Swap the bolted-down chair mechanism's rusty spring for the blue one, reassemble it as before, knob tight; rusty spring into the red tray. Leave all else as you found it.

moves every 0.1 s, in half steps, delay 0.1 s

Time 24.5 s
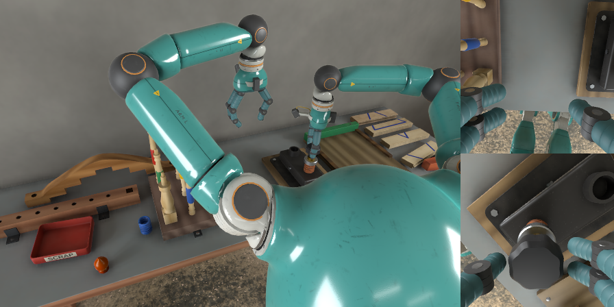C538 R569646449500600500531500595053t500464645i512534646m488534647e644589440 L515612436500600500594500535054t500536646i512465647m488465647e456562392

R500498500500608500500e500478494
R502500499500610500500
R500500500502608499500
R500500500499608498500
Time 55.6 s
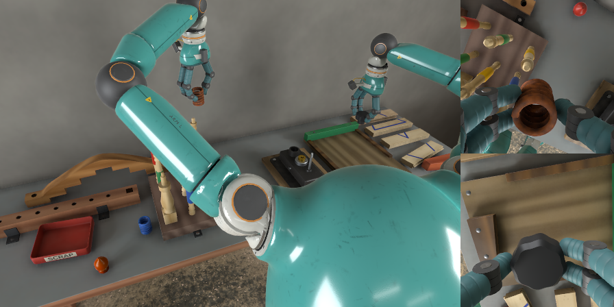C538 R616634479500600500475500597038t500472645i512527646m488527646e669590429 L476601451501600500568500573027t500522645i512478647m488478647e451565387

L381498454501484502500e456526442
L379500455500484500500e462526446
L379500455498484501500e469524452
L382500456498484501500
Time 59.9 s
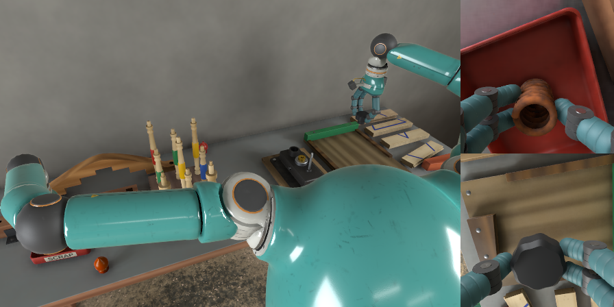C538 R616633479500600500475500597038t500472645i512526646m488527646e669590429 L383676387500600500516500599026t500522645i512478647m488478646e429598332

L499498498
hold
hold
hold
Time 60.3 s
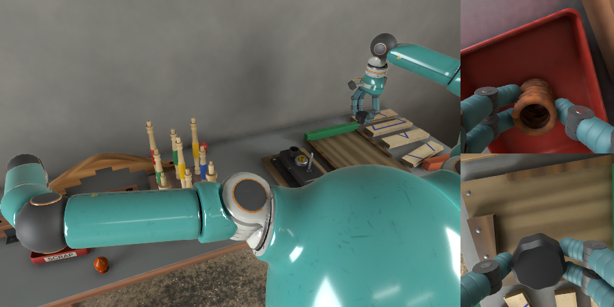C538 R616634479500600500475500597038t500472645i512526646m488527646e669590429 L383676387500600500516500599026t500522645i512478647m488478647e430598332

hold
Lt500486495i500512496m500512496
Lt500494499i500505499m500505499
Lt500501500i500499500m500499500e500490504
L500498500t500502500i500498500m500498500
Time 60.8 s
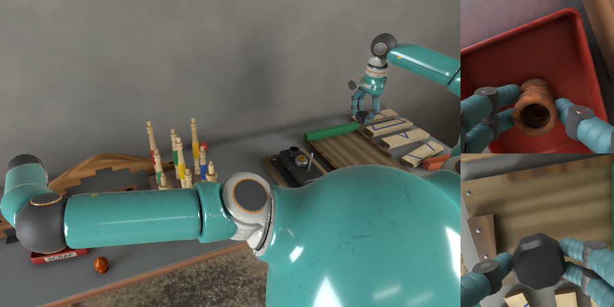C538 R616634479500600500475500597038t500472645i512526646m488527646e669590429 L383676387500600500516500599028t500523646i512478647m488478647e430597332

L500488500t500502499i500497500m500497500
L500472500t500503500i500496500m500496500
L502448499t500510500i500490500m500490500
L504428505t500510500i500490500
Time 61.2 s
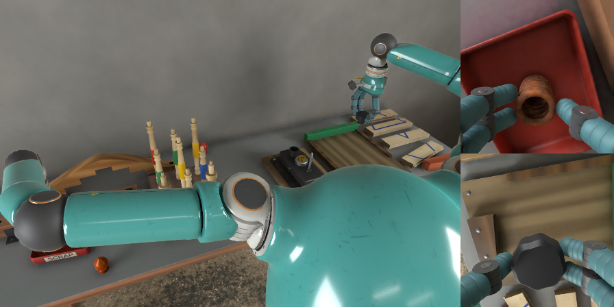C538 R616634479500600500475500597038t500472645i512526646m488527646e669590429 L383669387500600500516500599037t500527646i512473647m488473647e430596331

L517418519500498500500t500508500
L533418536
L549420555499496498500e496492521
L560420570499494498500t500501500m500499500e493494535
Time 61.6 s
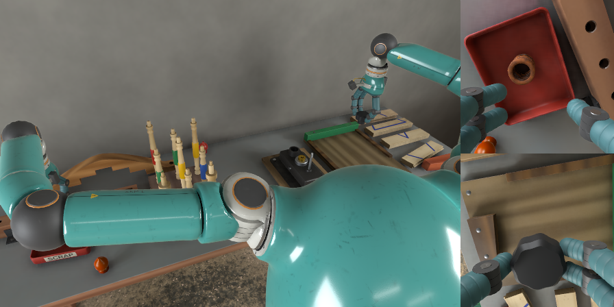C538 R616633479500600500475500597038t500472645i512526646m488527646e669590429 L390651395500600500514500599052t500535646i512466647m488466647e430594332

L565420577500492500500
L567420576500492500500
L566420574499494498500
L567422576499494498500
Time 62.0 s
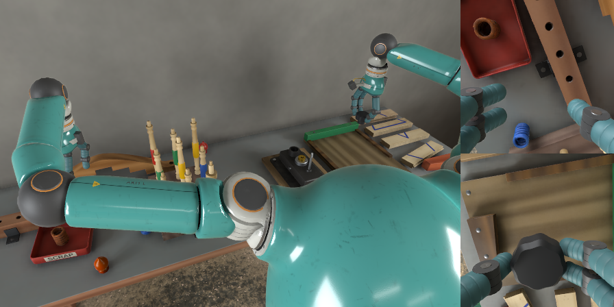C538 R616634479500600500475500597038t500472645i512526646m488527646e669590429 L403635410500600500509500600053t500535646i512465647m488466647e429591339

L567422576500492500500
L568426574500492500500
L574442562500494500500
L577468544500494500500
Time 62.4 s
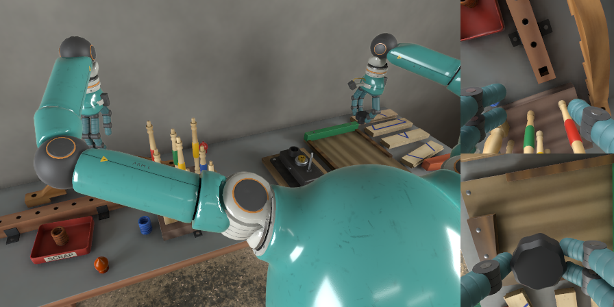C538 R616634479500600500475500597038t500472645i512526646m488527646e669590429 L418619426500600500504500600053t500535646i512465647m488466647e430585355

L565514505499494498500
L555556470501494497500
L540584440501492497500
L532594426500492500500
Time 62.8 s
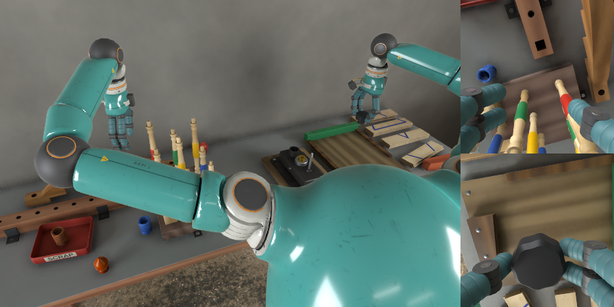C538 R616634479500600500475500597038t500472645i512526646m488527646e669590429 L432627423500600500498500600053t500535646i512465647m488466647e430587350

L528598421500494500500e496538413
L528598423499494498500e501540415
L529596425501494497500e509534423
L526590428499494498500e513524427
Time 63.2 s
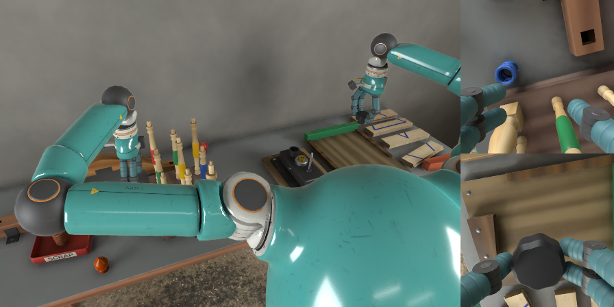C538 R616634479500600500475500597038t500472645i512526646m488527646e669590429 L439649406500600500493500600053t500535646i512465647m488466647e430594331

L521566446e512516445
L512540467500498500500
L505520485500498500500
hold
